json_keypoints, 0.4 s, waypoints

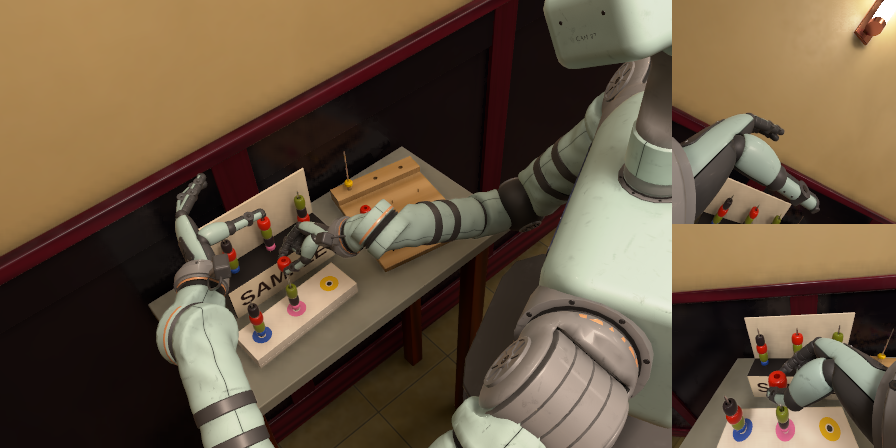R 501 28 160, 48 58 -65, 77 -64 0, 9, tips 13 25 104, 13 54 105, 5 38 53. L 487 116 402, -7 -100 -4, -98 8 -19, 81, tips 13 10 103, 18 -89 104, 3 -89 105. Camera 17 538 962, 40 -56 -72, -87 -47 -12
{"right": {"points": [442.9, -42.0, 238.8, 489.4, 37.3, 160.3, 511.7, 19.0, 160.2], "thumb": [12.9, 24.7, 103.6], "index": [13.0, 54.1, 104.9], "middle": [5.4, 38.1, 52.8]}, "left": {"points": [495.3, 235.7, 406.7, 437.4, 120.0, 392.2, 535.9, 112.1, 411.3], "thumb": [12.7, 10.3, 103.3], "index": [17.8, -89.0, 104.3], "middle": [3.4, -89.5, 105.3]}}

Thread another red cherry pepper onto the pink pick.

{"right": {"points": [442.7, -41.9, 224.0, 492.6, 34.5, 145.5, 508.1, 21.8, 145.5], "thumb": [13.7, 37.1, 99.7], "index": [14.9, 41.5, 100.3], "middle": [5.4, 37.7, 53.4]}, "left": {"points": [495.4, 235.7, 406.7, 437.6, 120.1, 392.0, 536.1, 112.2, 411.2]}}
